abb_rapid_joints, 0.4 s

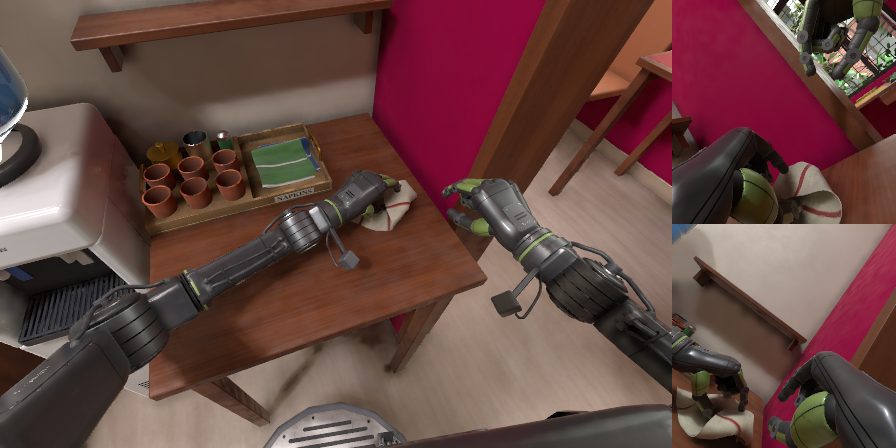R joints -30 53 9 134 -1 -12 51, 428 -260 127, 72 26 -64, 60 22 77, 10, tips 15 29 124, 15 64 125, 6 44 74, -10 40 66, -22 39 59. L joints 46 9 -72 73 16 2 30, 532 -190 40, 39 -67 -63, -32 55 -77, 18, tips 15 -24 124, 15 -70 125, 7 -44 74, -10 -40 66, -21 -39 60. Torso joints 375. Base. Head -8 52. Camera 95 -13 536, 61 -8 -79, -14 -99 0
T_ROB_R: MoveAbsJ [-29.5,53.5,9.0,133.7,-0.9,-12.2,50.6], vmax, fine, tool0;
T_ROB_R: g_MoveTo 9.9;
T_ROB_R: Set_thumb [14.7,29.2,124.1];
T_ROB_R: Set_index [15.4,64.2,125.2];
T_ROB_R: Set_middle [5.8,43.9,74.1];
T_ROB_R: Set_ring [-10.0,40.5,65.7];
T_ROB_R: Set_little [-21.6,39.0,59.3];
T_ROB_L: MoveAbsJ [46.4,8.8,-71.6,73.3,16.1,2.2,30.2], vmax, fine, tool0;
T_ROB_L: g_MoveTo 17.7;
T_ROB_L: Set_thumb [15.0,-24.2,124.0];
T_ROB_L: Set_index [15.3,-69.7,125.5];
T_ROB_L: Set_middle [6.7,-44.0,73.9];
T_ROB_L: Set_ring [-10.0,-40.2,65.9];
T_ROB_L: Set_little [-21.4,-39.4,59.5];
Set_torso [374.6];
Set_base [0.0,0.0,0.0];
Set_head [-8.0,52.0];

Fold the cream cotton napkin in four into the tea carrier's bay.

T_ROB_R: g_MoveTo 9.5;
T_ROB_R: Set_thumb [14.7,29.7,124.1];
T_ROB_R: Set_index [15.0,63.9,125.4];
T_ROB_R: Set_middle [5.7,44.0,73.7];
T_ROB_R: Set_ring [-10.1,40.6,65.0];
T_ROB_R: Set_little [-21.2,39.4,58.7];
T_ROB_L: MoveAbsJ [44.9,7.3,-69.1,71.1,15.2,6.5,29.0], vmax, fine, tool0;
T_ROB_L: g_MoveTo 14.4;
T_ROB_L: Set_thumb [15.0,-24.2,125.0];
T_ROB_L: Set_index [15.3,-68.4,125.5];
T_ROB_L: Set_middle [5.7,-44.0,73.9];
T_ROB_L: Set_ring [-10.0,-40.2,66.9];
T_ROB_L: Set_little [-21.4,-38.4,59.5];
Set_head [-8.1,52.0];
